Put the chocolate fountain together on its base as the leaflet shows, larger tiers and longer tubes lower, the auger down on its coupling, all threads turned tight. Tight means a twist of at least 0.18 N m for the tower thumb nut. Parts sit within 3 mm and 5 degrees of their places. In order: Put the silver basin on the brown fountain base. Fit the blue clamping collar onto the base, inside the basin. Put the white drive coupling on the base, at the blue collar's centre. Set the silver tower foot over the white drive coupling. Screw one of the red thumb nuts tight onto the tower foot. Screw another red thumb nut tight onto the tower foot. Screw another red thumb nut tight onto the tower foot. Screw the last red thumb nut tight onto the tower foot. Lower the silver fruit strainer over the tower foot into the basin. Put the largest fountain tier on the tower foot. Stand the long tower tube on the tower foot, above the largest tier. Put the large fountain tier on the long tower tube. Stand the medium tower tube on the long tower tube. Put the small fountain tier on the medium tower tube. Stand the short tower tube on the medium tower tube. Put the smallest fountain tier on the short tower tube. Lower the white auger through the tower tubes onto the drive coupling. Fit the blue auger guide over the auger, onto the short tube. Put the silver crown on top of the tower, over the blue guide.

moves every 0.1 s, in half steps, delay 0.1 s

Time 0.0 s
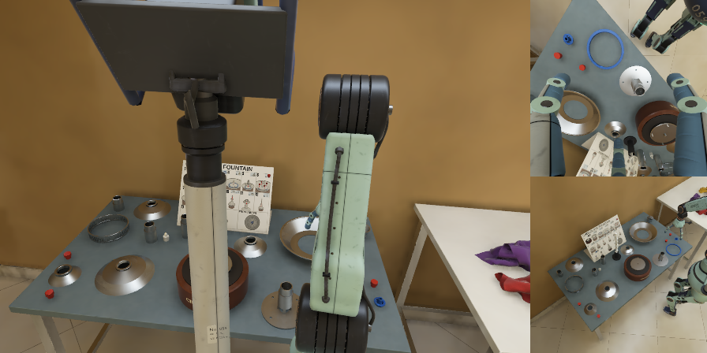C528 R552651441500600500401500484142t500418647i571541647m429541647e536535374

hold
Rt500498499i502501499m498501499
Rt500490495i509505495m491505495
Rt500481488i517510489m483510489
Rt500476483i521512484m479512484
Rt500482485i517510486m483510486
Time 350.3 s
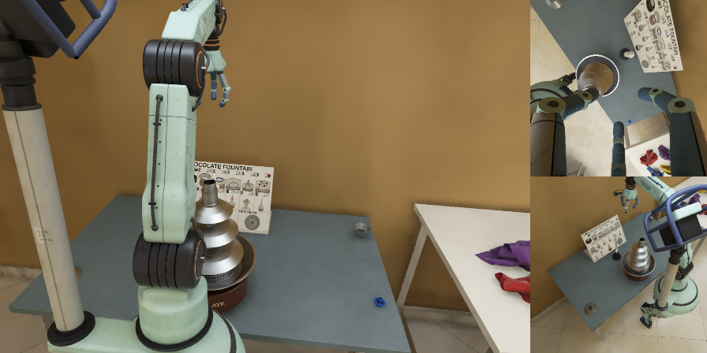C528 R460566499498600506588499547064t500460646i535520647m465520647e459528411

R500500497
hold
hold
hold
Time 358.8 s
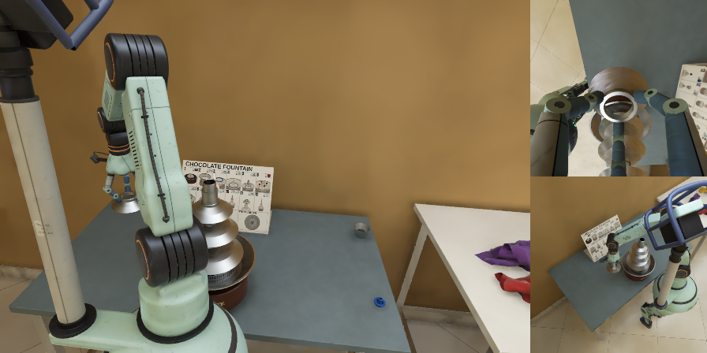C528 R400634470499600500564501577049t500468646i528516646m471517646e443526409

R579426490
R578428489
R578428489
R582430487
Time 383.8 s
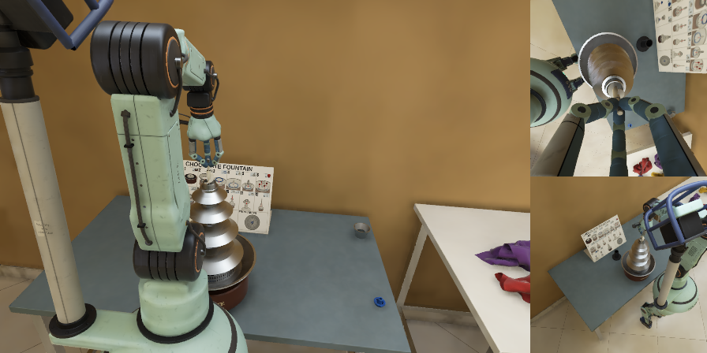C528 R462604463503599512578490561002t500492646i508504646m492505646e458520370

R500506500t499518489m527487479
hold
R500500500
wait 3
R500504500
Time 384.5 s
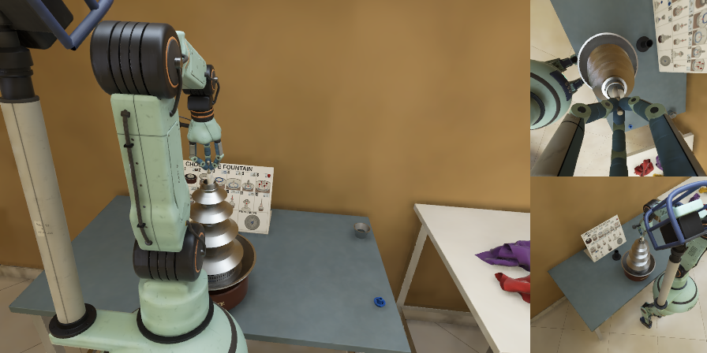C528 R463605463503599513579490561002t500492646i508504646m492505646e458520371

R500508500
R500510500
R500510500
R500510500
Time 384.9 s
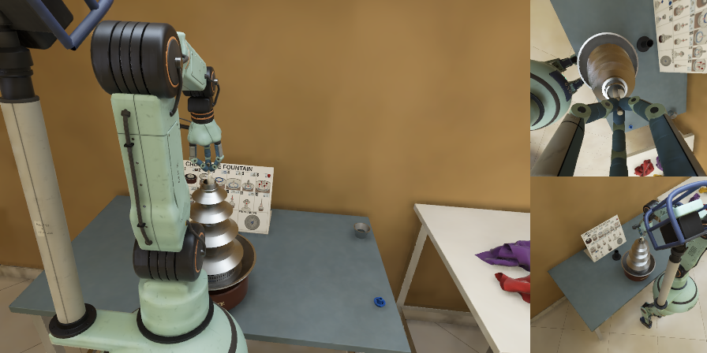C528 R463606463503599513579490561002t500492646i508504646m492505646e458520371

R500510500
R500510500
R500510500
R500512500
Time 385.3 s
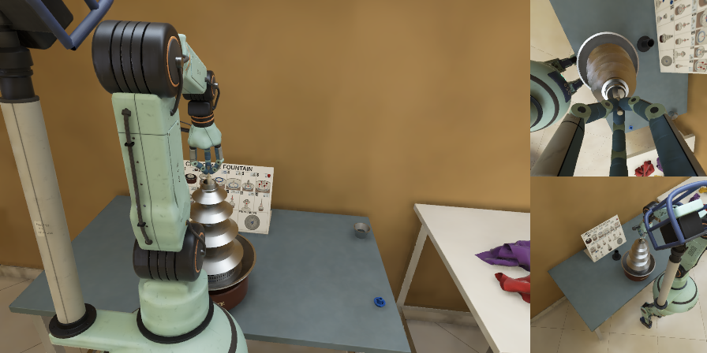C528 R463609463503599513579490561002t500492646i508504646m492505646e458520372

R500512500
R500510500
R500510500
R500510500
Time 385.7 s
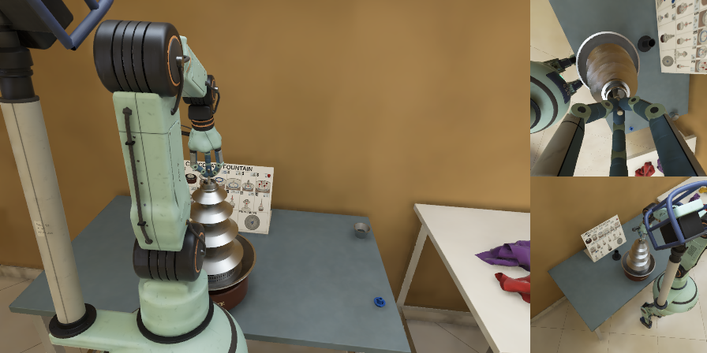C528 R463611463503599513579490561002t500492646i508504646m492505646e458520373

R500510500
R500512500
R500500500
Rm526487480
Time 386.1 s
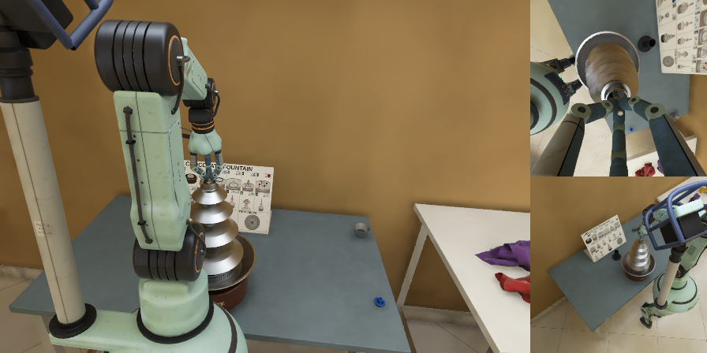C528 R463613463503599513579490561002t500492646i508504646m492505646e458520373

hold
hold
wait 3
R500500500500490500500
R500502500500476500500
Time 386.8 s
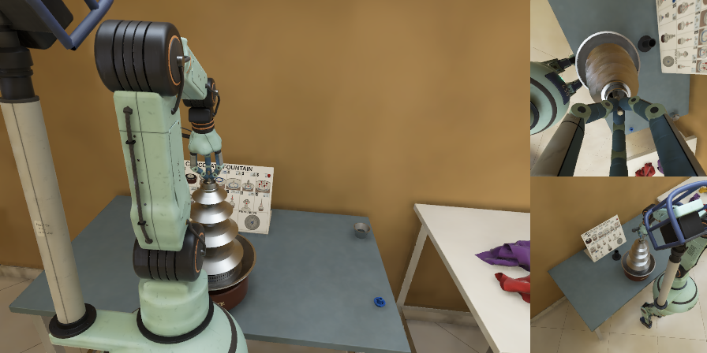C528 R463613463503599513579490561002t500492646i508504646m492505646e458520373

R501502499500468500500
R503502500500464500500
R501502501500482500500
R499502501500512500500
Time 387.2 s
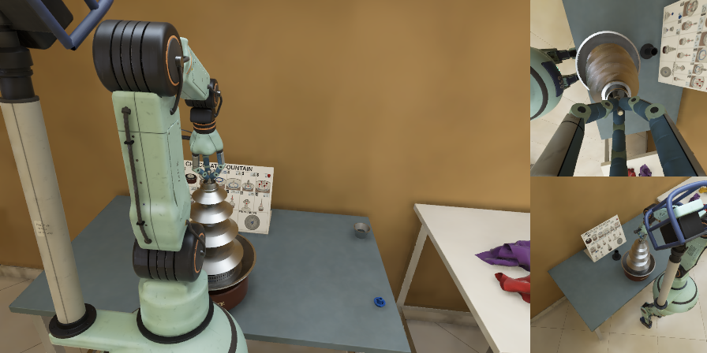C528 R463613463500599513564490576002t500492646i508504646m492505646e457520373

R497502500500530500500
R499502499500536500500
R500502500500538500500
R500502500500538500500i475486480m525486480
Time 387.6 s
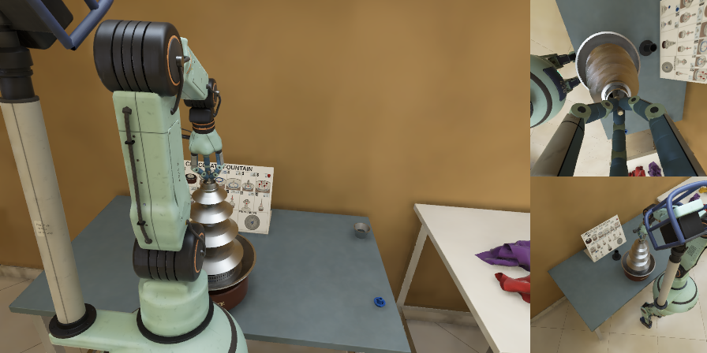C528 R462613463502599513575490565002t500492646i508504646m493505646e458520373

R499502501500538500500
R499502501500538500500
R500502500500520500500
R501504499499490499500
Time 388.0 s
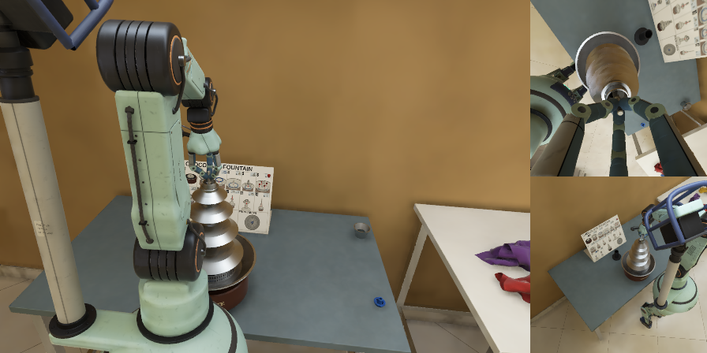C528 R462613463505599512590490542002t500492646i508504646m492505646e458520374

R501502499499470499500
R501502501500462500500
R501504501500462500500
R500502500500464500500
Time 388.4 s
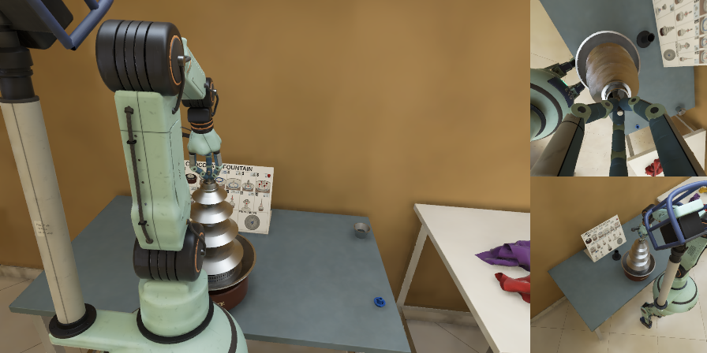C528 R463613463504599513582490556002t500492646i507505646m492505646e458520374

R500502500500482500500
R500502500500510500500
R500502500500520500500
R500502500500514500500
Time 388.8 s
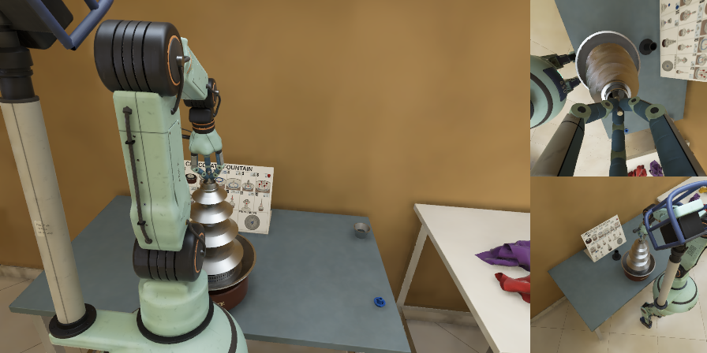C528 R463613463502599513575490565002t500492646i507505646m492504646e458520373

hold
hold
R500496500t499518489i477484481
R500494500
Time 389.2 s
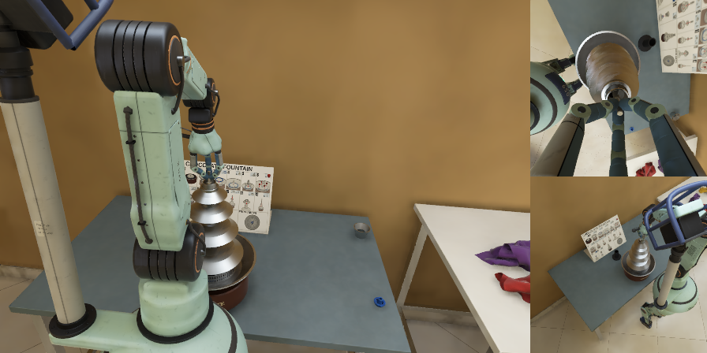C528 R463613463503599513579490560002t500492646i507505646m492504646e458520373

R500490500
R500490500
hold
hold
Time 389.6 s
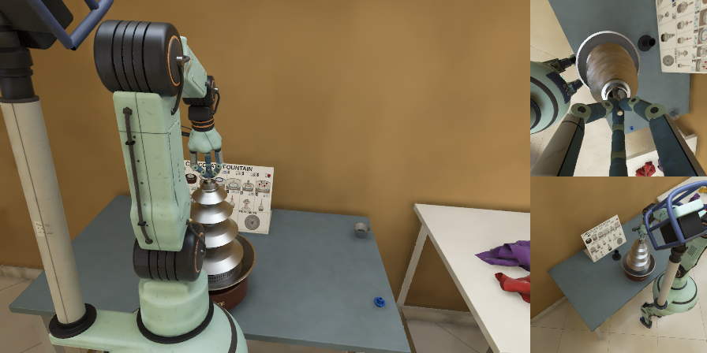C528 R463611463503599513579490560002t500492646i507505646m492504646e458520373

R499498501
hold
hold
R501502501t499518489m527488480
R501504501501500501500
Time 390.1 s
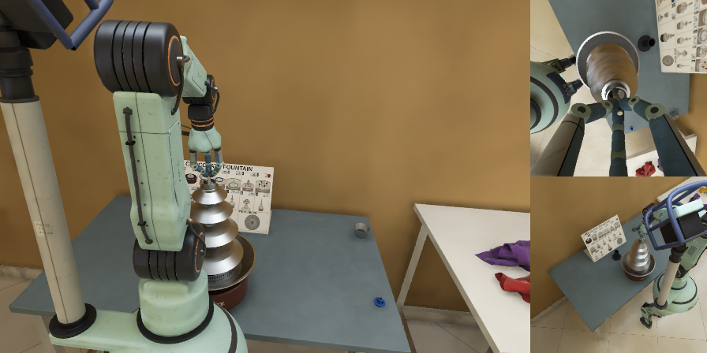C528 R462611463503599513579490560002t500492646i507505646m492504646e458520373

R500508500
R500508500
R500510500
R500510500
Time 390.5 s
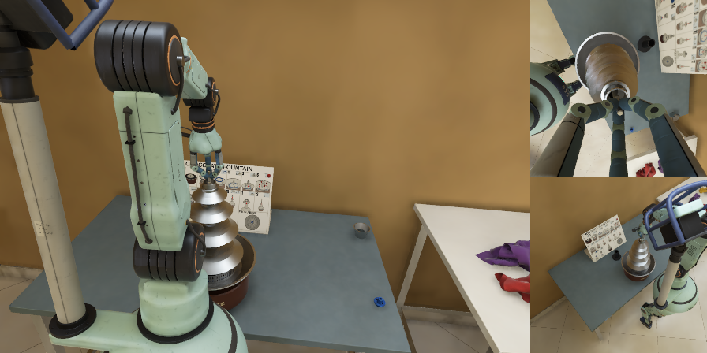C528 R463613463502599513579490560002t500492646i507505646m492504646e458520373

R500510500
R500500500
hold
hold
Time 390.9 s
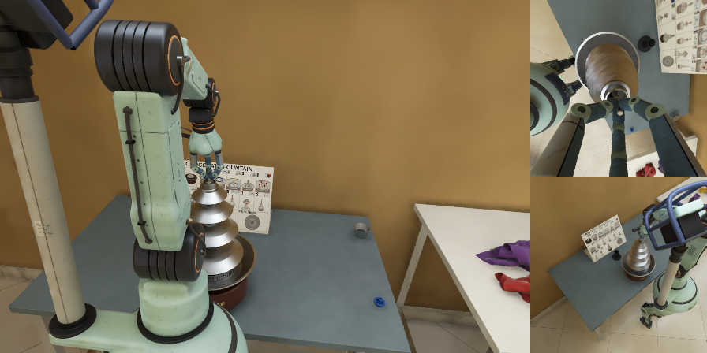C528 R463613463502599513579490560002t500492646i508505646m492505646e458520373

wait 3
R500496500
R500492500
R500488500
R500488500
